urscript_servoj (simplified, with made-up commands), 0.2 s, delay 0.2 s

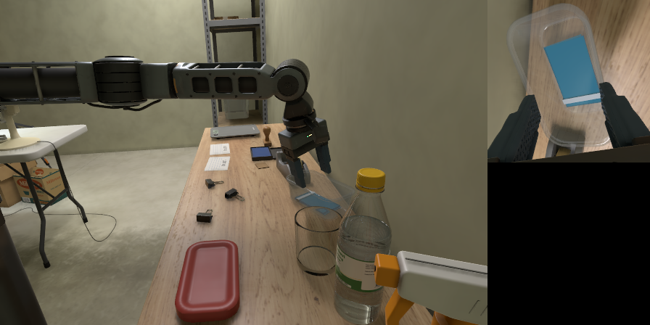R joints 76 87 87 32 104 76 49, 315 -809 84, 9 -25 -96, -37 89 -27, 62. Torso joints 253. Camera -290 -642 361, 93 -2 -36, -4 -100 -5
servoj([1.3225, 1.5131, 1.5178, 0.5592, 1.8142, 1.3328, 0.8481])
rq_move(86)
set_torso([0.253])

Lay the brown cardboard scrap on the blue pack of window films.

servoj([1.1632, 1.5372, 1.4874, 0.7571, 1.7845, 1.3738, 0.7039])
rq_move(97)
